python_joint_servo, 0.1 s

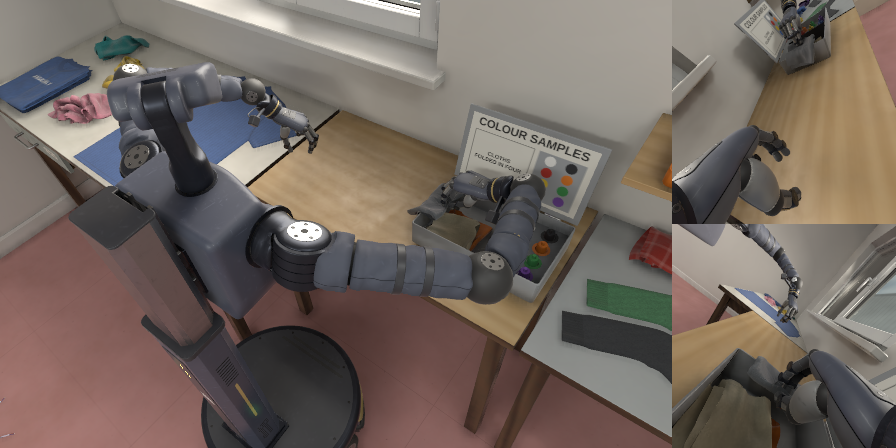R joints 69 60 -79 71 145 -74 -92, 537 -288 90, 2 40 -91, 4 91 40, 0, tips 17 44 122, 24 58 125, 6 57 124, -10 43 56, -22 42 51. L joints 107 61 -120 111 103 -37 -15, 501 201 102, 0 -1 -100, -54 84 0, 46, tips 15 -16 124, 24 -77 125, 6 -77 125, -10 -41 65, -21 -39 59. Torso joints 603. Base. Camera -259 -649 1006, 47 47 -75, 61 -79 -11
right.servo_j([1.210, 1.048, -1.381, 1.245, 2.530, -1.283, -1.614])
right.gripper.move(0.000)
right.move_thumb(0.017, 0.044, 0.122)
right.move_index(0.024, 0.058, 0.125)
right.move_middle(0.006, 0.057, 0.124)
right.move_ring(-0.010, 0.043, 0.056)
right.move_little(-0.022, 0.042, 0.051)
left.servo_j([1.869, 1.058, -2.095, 1.935, 1.789, -0.639, -0.267])
left.gripper.move(0.046)
left.move_thumb(0.015, -0.016, 0.124)
left.move_index(0.024, -0.077, 0.125)
left.move_middle(0.006, -0.077, 0.125)
left.move_ring(-0.010, -0.041, 0.065)
left.move_little(-0.021, -0.039, 0.059)
torso.move(0.603)
base.move(0.000, 0.000, 0.000)

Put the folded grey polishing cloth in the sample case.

right.servo_j([1.208, 1.055, -1.375, 1.216, 2.524, -1.313, -1.627])
right.move_thumb(0.017, 0.057, 0.116)
right.move_index(0.022, 0.049, 0.122)
right.move_middle(0.005, 0.049, 0.120)
right.move_ring(-0.011, 0.043, 0.056)
right.move_little(-0.021, 0.042, 0.051)
